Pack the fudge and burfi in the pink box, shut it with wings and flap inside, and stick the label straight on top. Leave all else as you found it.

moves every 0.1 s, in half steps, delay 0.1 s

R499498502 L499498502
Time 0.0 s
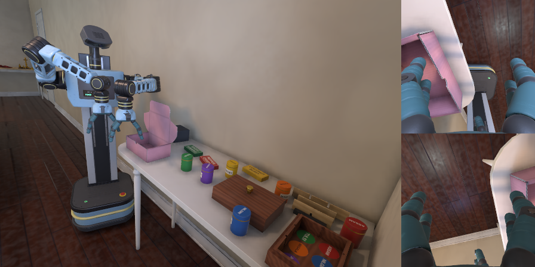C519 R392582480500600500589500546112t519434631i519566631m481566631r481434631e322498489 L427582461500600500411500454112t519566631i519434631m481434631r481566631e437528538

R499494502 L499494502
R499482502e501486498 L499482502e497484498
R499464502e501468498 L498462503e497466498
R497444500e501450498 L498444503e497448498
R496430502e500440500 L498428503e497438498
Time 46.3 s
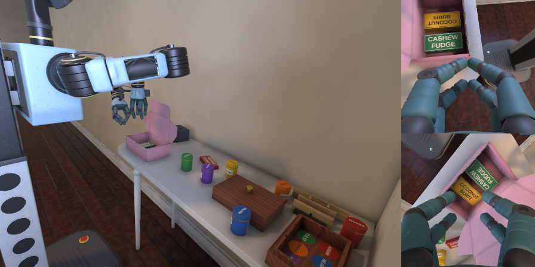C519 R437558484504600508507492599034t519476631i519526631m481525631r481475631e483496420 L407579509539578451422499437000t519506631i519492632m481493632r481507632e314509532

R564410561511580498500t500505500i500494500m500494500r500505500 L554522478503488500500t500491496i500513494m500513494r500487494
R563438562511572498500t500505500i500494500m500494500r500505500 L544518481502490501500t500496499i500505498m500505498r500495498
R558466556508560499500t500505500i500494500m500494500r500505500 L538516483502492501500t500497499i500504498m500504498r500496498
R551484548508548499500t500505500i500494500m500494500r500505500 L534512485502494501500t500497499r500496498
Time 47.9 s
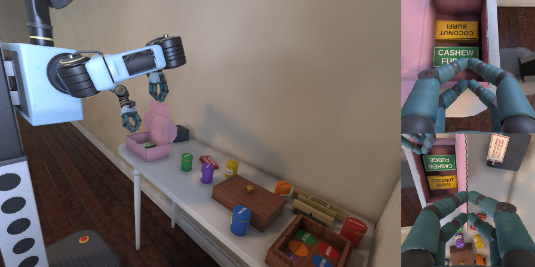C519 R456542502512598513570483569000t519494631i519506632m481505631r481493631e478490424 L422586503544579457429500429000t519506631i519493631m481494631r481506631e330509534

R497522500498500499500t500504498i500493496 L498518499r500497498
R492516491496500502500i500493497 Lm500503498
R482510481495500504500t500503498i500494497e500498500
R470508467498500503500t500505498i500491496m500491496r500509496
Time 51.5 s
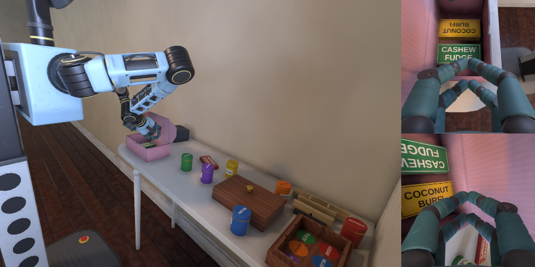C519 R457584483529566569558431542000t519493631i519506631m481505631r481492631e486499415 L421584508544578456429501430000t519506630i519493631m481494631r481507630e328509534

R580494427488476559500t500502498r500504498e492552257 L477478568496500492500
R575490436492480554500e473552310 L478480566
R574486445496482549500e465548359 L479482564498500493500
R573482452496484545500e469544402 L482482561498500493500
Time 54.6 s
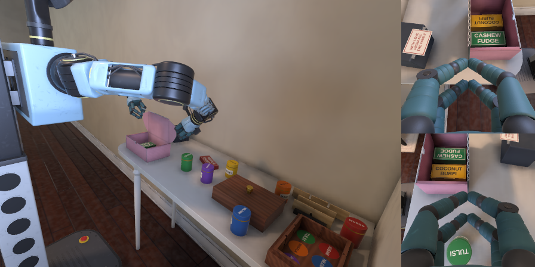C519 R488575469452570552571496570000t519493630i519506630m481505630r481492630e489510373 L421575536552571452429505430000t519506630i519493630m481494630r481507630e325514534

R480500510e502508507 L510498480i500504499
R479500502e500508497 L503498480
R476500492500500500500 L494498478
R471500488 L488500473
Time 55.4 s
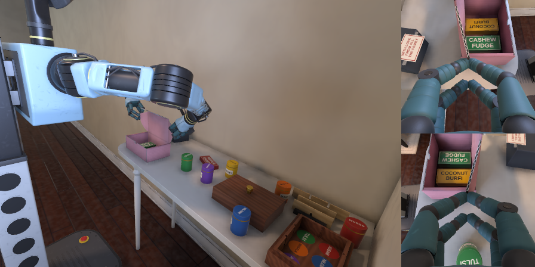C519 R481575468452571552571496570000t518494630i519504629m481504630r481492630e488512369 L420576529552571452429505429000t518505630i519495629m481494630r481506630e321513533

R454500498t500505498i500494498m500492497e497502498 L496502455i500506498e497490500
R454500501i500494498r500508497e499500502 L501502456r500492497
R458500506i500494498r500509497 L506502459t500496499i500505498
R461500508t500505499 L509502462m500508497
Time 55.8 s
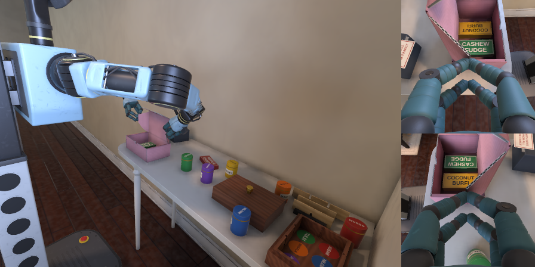C519 R474576468452571552571496570000t518495630i519504630m481504631r481492631e488512368 L420576522551571452429504430000t518505630i519496630m481494630r481506631e321512533

R465500514i500493497m500491496 L514500465t500495499i500507498m500509497
R467500518t500506498i500491497r500510496 L516500465t500494498i500508497r500491496
R470500520t500508496i500489495m500489495r500511495 L518500469t500493497i500509496m500511496r500490496
R473500520t500509496i500487494m500488494r500513494 L519500472t500492497i500511495m500512495r500488495
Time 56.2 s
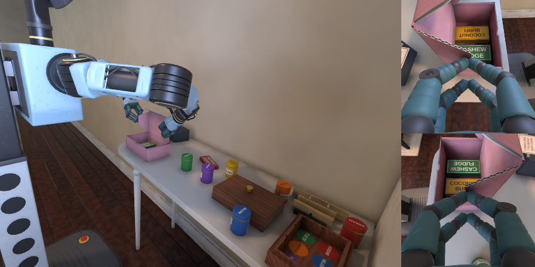C519 R470576470452571552571496570000t518494631i519505631m481504631r481493631e488512369 L422576518551571452429504430000t518506631i519495631m481494631r481506631e322511533

R479500514t500510495i500486493m500487493r500514493 L516500479t500491496i500513494m500513494r500487494
Rt500511495i500485493m500485493r500515493 Lt500490495i500514493m500514493r500486493
Rt500512494i500484491m500484492r500516492 Lt500489494i500515492m500515492r500484492
Ri500482491m500483491r500517491 Lt500488494i500516491m500516491r500483491
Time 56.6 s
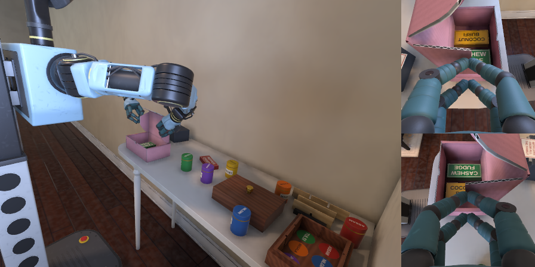C519 R467576472452571552571497570000t518494631i519505631m481504631r481493631e489511371 L424576515551571452429504430000t518505631i519495631m481495631r481506631e324511534

R497498500t500513494i500481490m500482490r500518491 Li500517491m500517491r500482491
Rt500511494i500484491m500485491r500516492 Lt500487494i500518490m500518490r500481490
R500498497t500507497i500490495m500491495r500510495 L496498502t500490495i500514492m500514492r500485492
R520498483501498498500t500500498i500498497m500499497r500503497 L482498521501500498500t500498497i500506495m500506495r500493495
R544498465504496495500t500486500i500513500m500514500r500488500 L465498546504502495500t500513500i500489500m500489499r500510499
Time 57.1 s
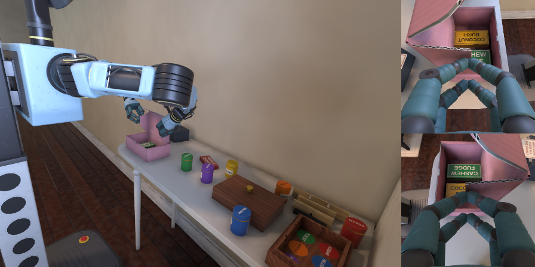C519 R467576472452570552571496570000t518493631i519505631m481505630r481493631e489511371 L424576516551571452429504430000t518506631i519494630m481494631r481506631e324511534

R567498460515488484500t500477500i500524500m500525500r500478500 L460496567513512482500t500524501i500477501m500477501r500523501
R577496468529476472500t500479500i500525501m500524501r500478501 L467494578526524469500t500522501i500475502m500477501r500524501e466512492
R571490496539468464500t500488500i500518500m500515500r500486500e493506480 L494488571536532459500i500481501e487514498
R556482525542464461500i500507500m500506500r500494500e505498514 L524480558540536457500i500492500r500507500
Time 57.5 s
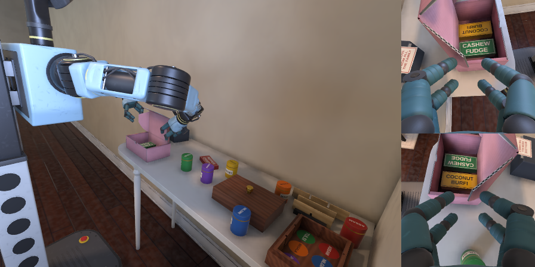C519 R477575467454570555565484574039t518472631i519527631m481527631r481473631e487513366 L419575525555569453425516436038t518528631i519474631m481474631r481526631e319513533

R543476550542464461500t500499500i500501500 L549476544540534457500t500501500i500498500
R530474560540466463500 L560474530537532460500m500499500
R507480558530476473500 L558480506527524470500i500501500
R480486550t500501500i500499500m500499500r500501500 L550486480516514482500t500499500m500501500r500499500
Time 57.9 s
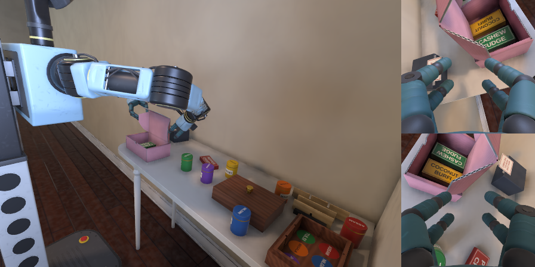C519 R484572474456566561544456578044t518470631i519530631m481530631r481470631e488513369 L426572532561566456422544456044t518530631i519470631m481470631r481530631e321515533

R460492537 L536492462i500501500
R451494526 L523496452
R450498520 L519498452
R454498518 L518498453
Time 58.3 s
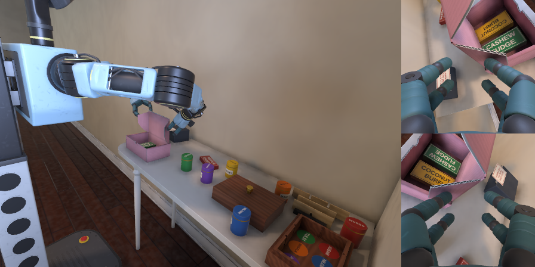C519 R479571480457565563539450577043t518470631i519530631m481529631r481471631e489512373 L432571527563565457422550462043t518529631i519470631m481471631r481529631e325516534

R465500514 L514498465
L508498479t501499500
Rt501501500
hold
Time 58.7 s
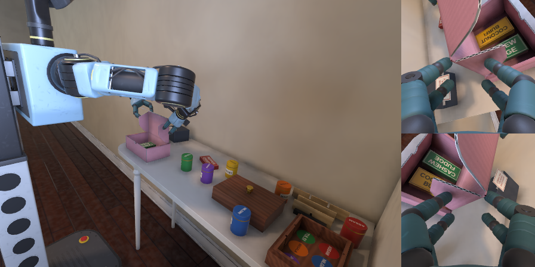C519 R474571482457565563539450577043t518471631i519530631m481529631r481471631e490512375 L435571522563564457422550462043t518530631i519470631m481471631r481529631e326515534

R496498499
hold
hold
R489504492505500494500 L488506489505500494500
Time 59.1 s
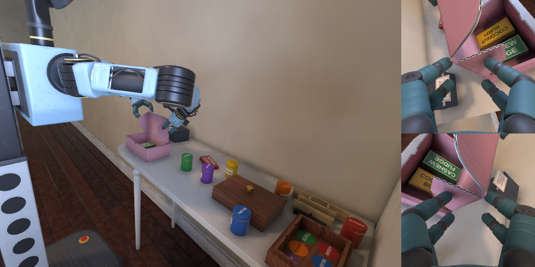C519 R474571482457565563539450577043t519471631i519530631m481529631r481471631e490512375 L435571522563564457422550462043t519530631i519470631m481471631r481529631e327515534

R482510481511500488500 L480510480511498488500
R474518475519500482500 L473518472519498482500t500499500
R472524471522500477500 L472524471521498478500
R470530473525500476500 L472530471524500475500e460508493
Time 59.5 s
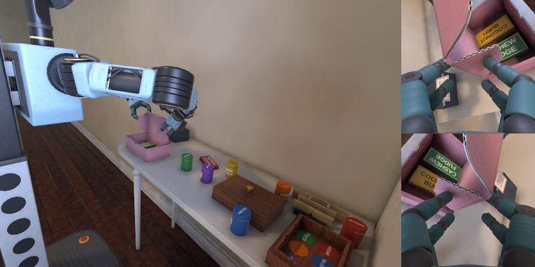C519 R471573480462563568535442573042t519471631i519530631m481529631r481471631e488513370 L432573519568563462427559465042t519528631i519470631m481471631r481529631e321516533

R474532475528500473500 L475534474525500474500e463510492
R475536476528500473500t499500501i500499500 L476536475528500473500e464518491
R477538478529500472500i500498500 L480538477529500472500e469520492
R479538482529500472500 L480540480529500472500i500502499
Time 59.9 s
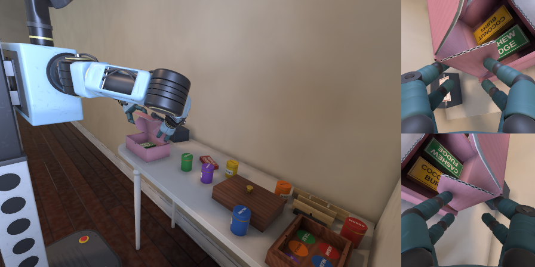C519 R468578477470558576527429565044t519471631i519531631m481529631r481471631e487515365 L429578516575558469435571473043t519528631i519469631m481471631r481529631e317517532

R482538484528500473500i500497500 L485540484527500470500i500503499
R486538489525500474500 L487538488525500474500
R490534493522500477500i500496499 L492534491522500477500t500501500
R494530495520500480500t500500499 L495530494520500480500i500503500
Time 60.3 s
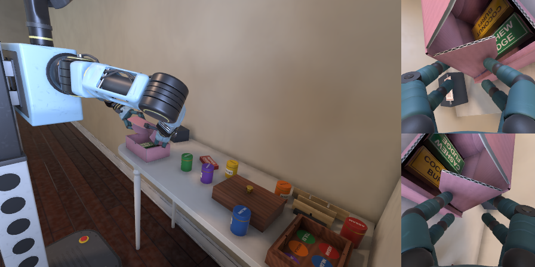C519 R466584475477550583516417554043t518471632i519531631m481529631r481471631e485518362 L427584514583550477446583484042t519528631i519470631m481471631r481529631e312522531

R498520496t501500499 L496520495
L497512498509500492500i500503500
Ri500496500 L498504499i500503500
R500502497501500498500t500499500e490524487 Le498506499
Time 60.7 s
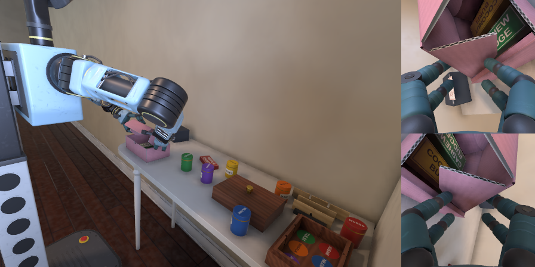C519 R465587474481546587510413548042t519471631i519529631m481529631r481471631e485521362 L426587514587545480452587491043t519529631i519470631m481471631r481529631e310528529

Re491522488
Ri500497500
Li500504499
hold
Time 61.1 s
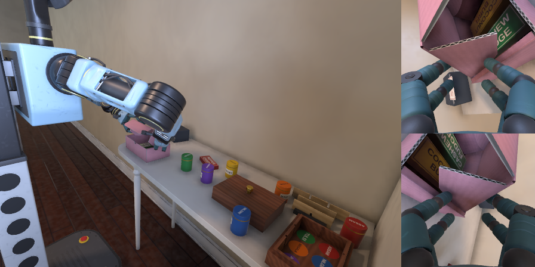C519 R466587474481546587509413548043t519471631i519530631m481529631r481471631e484523361 L426587514587545480452588491042t519529631i519471631m481471631r481529631e310528529

hold
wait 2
R497500500t500500501i500496499e496506499 Li500503500
Re496514495
Re493516492
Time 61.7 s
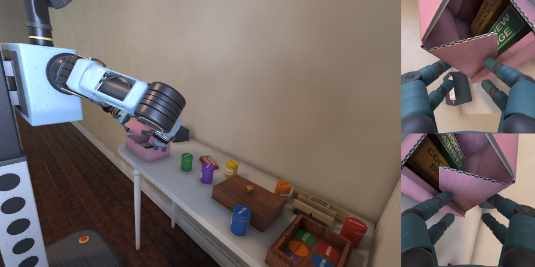C519 R466587474481546587509413548043t519471631i519529631m481529631r481471631e484523361 L426587514587545480452587491042t519529631i519471631m481471631r481529631e310528529

Re490520490
Re488526489
R500498500t500496500i500499499m500503500r500497500e485530484 Le502504501
R506488492t500488499i500508499m500510500r500490500 L494498498
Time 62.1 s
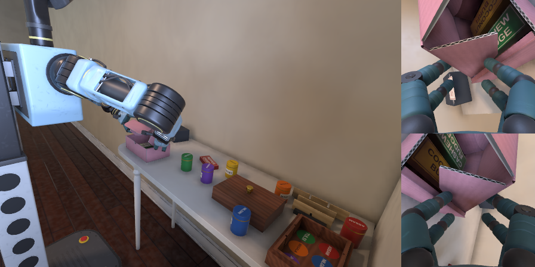C519 R465587474481546587509413548042t519471632i519529631m481529631r481471631e484523360 L426587514587545480452587491042t519529631i519471631m481471631r481529631e310528529

R515476484t500486499i500510500m500510500 L491498498
R512466481494502501500t500486499i500509500 L490498497
R508462483488504503500t500489499 Lt500499500
R503462490481508506500t500499500 L494500498i500504499
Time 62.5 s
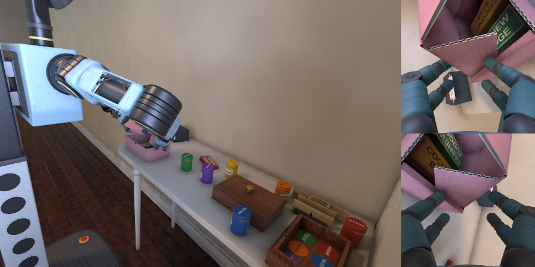C519 R467584472481547586510414550065t519457630i519538631m481538631r481462631e482523356 L426586514587545480452588491043t519529631i519470631m481471631r481529631e309528529

R503462492476512505500t500504501 L497502498
R505464494475514504500t500505501 L498504499
R504464495475516504500 L498504499
R498454496465520506500t500502500 L498504499
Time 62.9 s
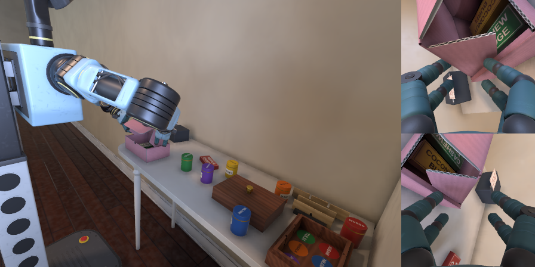C519 R468579471483556581514420558064t519459631i519539631m481539631r481461631e481520355 L425587514587545481452588491043t519528631i519470631m481471631r481529631e309528529

R492436497449526512500 Lt500501500i500506499
R474424505434534515500e536512572
R447422518424538518500
R424434531420540517500 Li500507498
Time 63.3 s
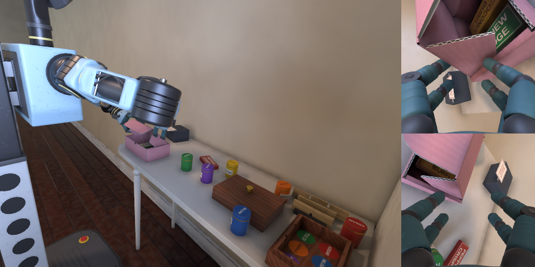C519 R467571471489572568526436572062t519461631i519539631m481539631r481461631e483520358 L425587514587545481453588491043t519528631i519469631m481471631r481529631e308529528

R412450544418540516500
R406472552416540515500 Li500508498
R403492560416540515500
R406512559419538514500e461500726 Lt500502500i500508499
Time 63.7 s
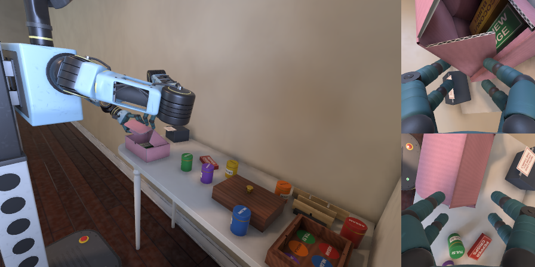C519 R456564476491593535548473584062t519461631i519539631m481539631r481461631e491525388 L425587514587545481453588491042t519528631i519469631m481471631r481529631e308529528

R411528559428534513500 Li500508499
R423538552440528510500
R435540544451524508500 Lt499503501i500508499
R453542530465516506500
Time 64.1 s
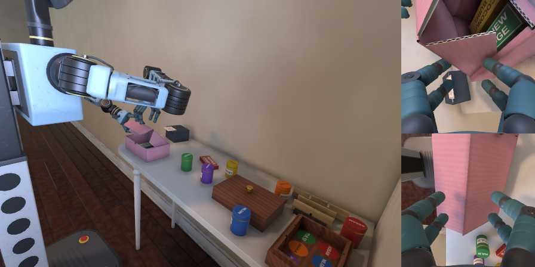C519 R442567484487599497564511576062t519461631i519539631m481539631r481461631e484526419 L425587514587545481453588491042t519528631i519470631m481471631r481529631e308529528

R472544517 Li500508499
R487540508 Li500508499
Li500509499
R498512499 Lt500503501
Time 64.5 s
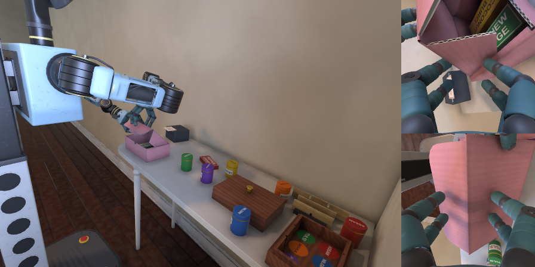C519 R436573488484597482569524569062t519461631i519539631m481539631r481461631e478529429 L425587514587545480453588491041t518528631i519470631m481471631r481529631e308529528

hold
Lt501503500
Lt501504500
hold
Li500507498
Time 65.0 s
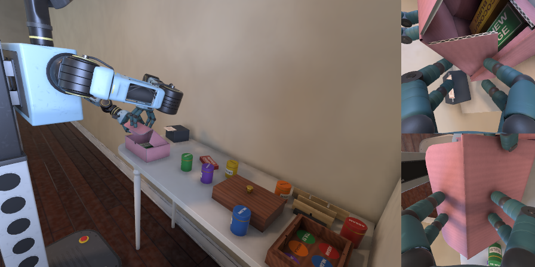C519 R436575488483597483569524569063t519461631i519539631m481539631r481461631e478529429 L425587514587545481453588491040t519529631i519472631m481471631r481529631e308529528

hold
R502500497
R502500497500502500500
Li500506499
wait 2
R498504496509500492500i500494500m500494500r500506500 Li500505499
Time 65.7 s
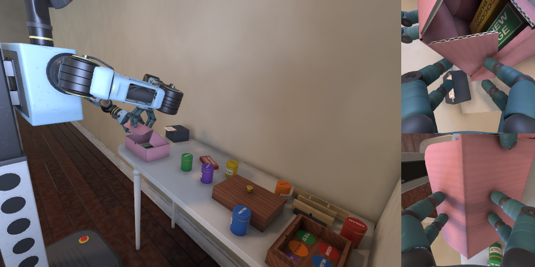C519 R437575488483597483569524568063t519461631i519539631m481539631r481461631e478529429 L425587514587545481453588491040t519529631i519472631m481471631r481529631e308529528

R496508495518500483500i500488500m500488500r500512500 Lt500504501
R495514494526500475500i500488500m500488500r500500501
R495516494529500472500t500507499i500494499m500493499r500507499
R496516495530498470500 Li500503499
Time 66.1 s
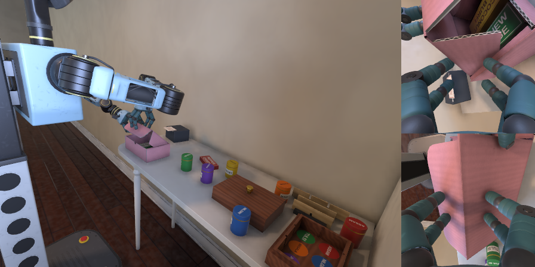C519 R436576488492599491571512570053t519461631i519530631m481531631r481464632e479529427 L425587514587545481453588491038t519528631i519474631m481471631r481529631e308529528

R496516495530498470500t500509499i500495499m500494498r500511498 Li500501499
R500516497530500470500t500506500i500494499m500494499 Lt500505500i500499500
R500518497530500470500
R501516498529500472500m500495500 Li500497501
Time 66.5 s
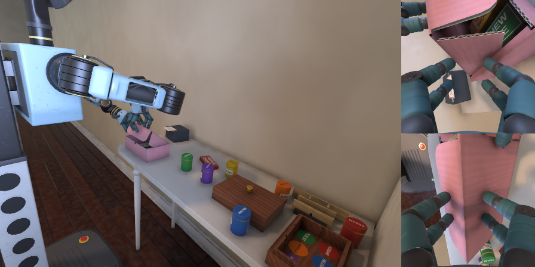C519 R436579488510599509570487570041t519470630i519526630m481527630r481471630e480529425 L425587514587545481453588491037t519528631i519475630m481471631r481529631e308529528

R501514498528500473500r500504500 Lt500506501i500496501
R500514497523500480500m500498500
R498514496518500483500e499500502
R496520492516500485500i500500501e499500502
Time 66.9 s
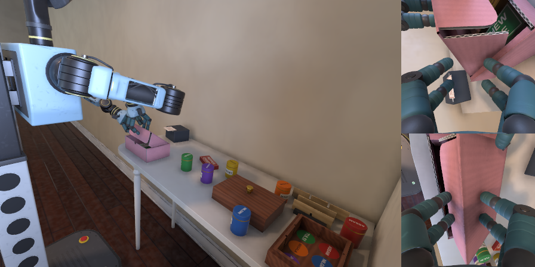C519 R436581488522595521568470567038t519470630i519524629m481524630r481472630e480530425 L425587514587545481453588491041t518529631i519471631m481471631r481529631e308529528

R494524491518500483500
R493528490520500480500
R493528490520500480500
R493522492
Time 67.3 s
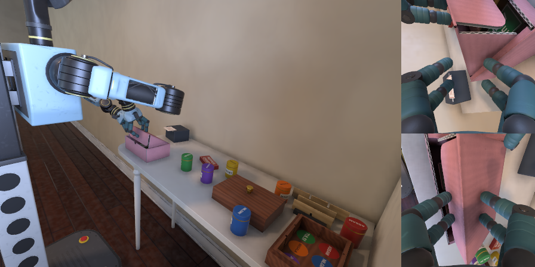C519 R435584487530591529565459564038t519470630i519525630m481524630r481472630e480530425 L425587514587545481453588491041t518529631i519471631m481471631r481529631e308529528

R496514495509500492500i500499499
hold
hold
hold
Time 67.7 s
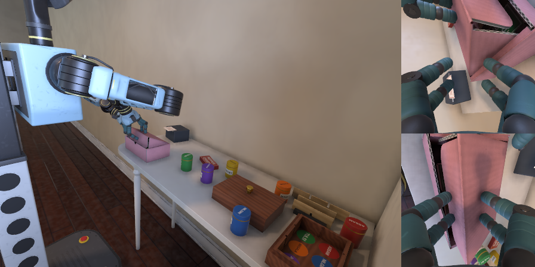C519 R434586486534588534562452562038t519471630i519525630m481525630r481472630e479531426 L425587514587545481453588491041t518529631i519471631m481471631r481529631e308529528

R503502500 Lt500506500
R503502500499500502500i500499500r500502500
R501502498488498509500m500499500r500501500
R501500496477496520500t500499500i500501500m500501500r500499500
R494504491467496530500t500497500i500503500m500503500r500497500 Lt500506501
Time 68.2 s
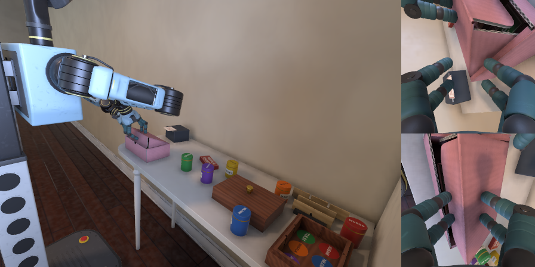C519 R434586486532589532563455563039t519470630i519525630m481525630r481472630e479531426 L425587514587545481453588491041t518529631i519471631m481471631r481529631e308529528

R491508486462498537500t500495500i500505500m500505500r500495500
R488512483460498540500t500494500i500508500m500509500r500495500
R484516481461500538500t500497501i500508501m500509501
R486518482466500535500i500507501m500508501 Lt500507501
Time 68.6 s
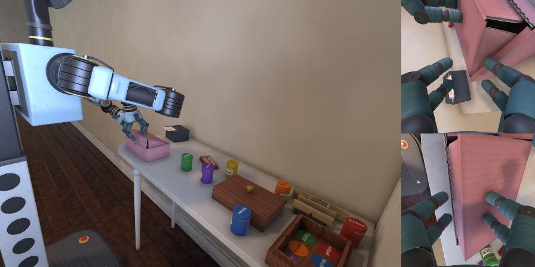C519 R433587484515598514568479570052t519464630i519533630m481533630r481466630e480532424 L425587514587545480453588491041t518529631i519471631m481471631r481529631e308529528

R485520484473500530500i500505501m500506501
R488520486478500523500i500503501r500499501
R491518488481500518500i500500501
R494516491484500515500i500498501m500498501
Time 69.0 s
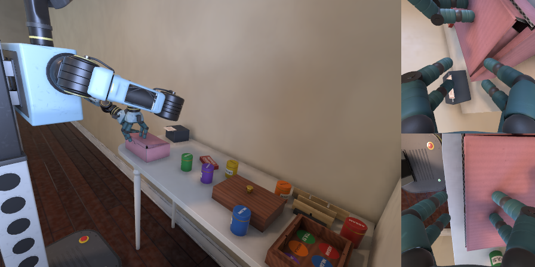C519 R430590482501600500570499572061t519464631i519541631m481541631r481464631e480534423 L425587514587545480453588491041t518529631i519471631m481471631r481529631e308529528

R496514495488500513500i500496501m500497501e498502503
R498510496491500508500i500494501m500496500e498500503
R500508497i500493500m500495500
Ri500493500
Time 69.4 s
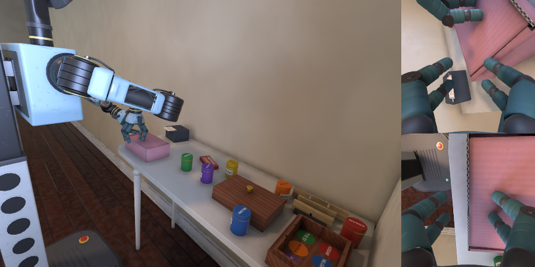C519 R430591481495600495569507572060t519464631i519540632m481538632r481464631e479535424 L425587514587545480453588491042t518529631i519471631m481471631r481529631e308529528

Ri500493500 Lt500506502
Ri500492500
hold
R500500497t500506500m500494500r500506500
R505482504500500500500t500512500i500487500m500488500r500512500 Lt500507500
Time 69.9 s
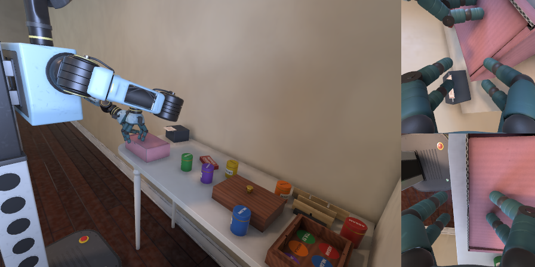C519 R430591481495600495569507572054t519466631i519536632m481535632r481465631e479535424 L425587514587545480453588491041t518529632i519471631m481471631r481529631e308529528

R515462514504502495500t500512500i500488500r500512500
R535456534511504486500t500506500i500488500r500511500
R554462555520506477500t500505499i500494499m500494499r500506499
R577476580527508468500t500505499i500494498m500493498r500506498
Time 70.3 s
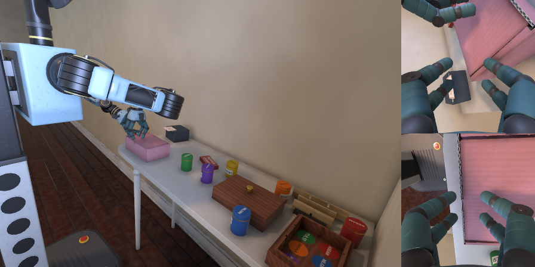C519 R433587484498600497570503571031t519476631i519523632m481525632r481477631e480533424 L425587514587545480453588491041t519529631i519471631m481471631r481529631e308529528

R593484599533510462500t500511497i500486495m500484495r500514495
R606488612537512458500t500503500i500494499m500495499r500505499e491470528
R607488617540514453500t500497501i500503501m500503501r500497501
R601490618542514451500
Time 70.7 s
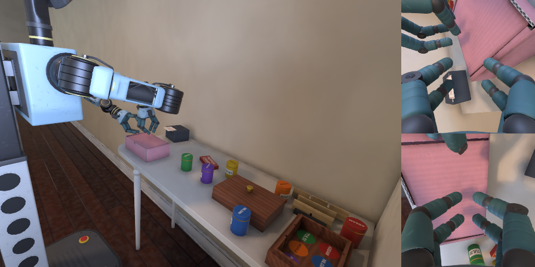C519 R449584502521597515572475564017t519482630i519515629m481516629r481485629e478528429 L425587514587545480453588491041t519529631i519471631m481471631r481529631e308529528

R587490617544512451500r500495502
R559494612537510458500m500502501 Lt501508500
R530496607531508466500
R497500598525506474500
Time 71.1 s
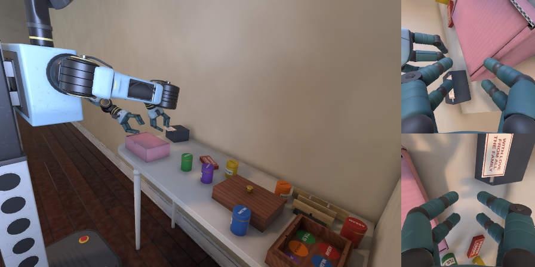C519 R460583520543585530567447552025t519479631i519520631m481520631r481480631e473527436 L425587514587545481453588491042t519529631i519471631m481471631r481529631e308529528

R474502588522506477500e428506563 Lt500507500
R466504572e430504557 L499502494
R467504558510502490500
R476504535 Lt499507501
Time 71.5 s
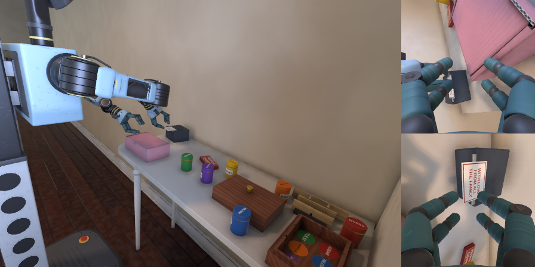C519 R457584532551578536563437546025t519479631i519520631m481521631r481479631e465528444 L425587514587545481453588491042t519529630i519471631m481471631r481529631e308529528

R487502518
hold
hold
Lt500507502
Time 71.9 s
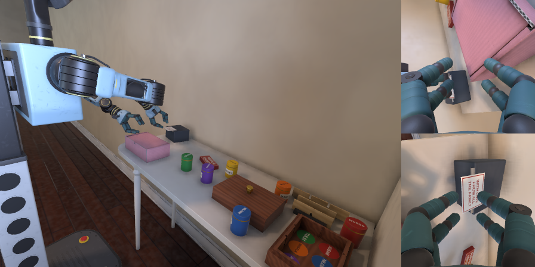C519 R455584535553577537562436545025t519479631i519520631m481521631r481479631e459528447 L425587514587545480453588491042t518529630i519471631m481471631r481529631e308529528

hold
R501502498
R509512502
R517526508
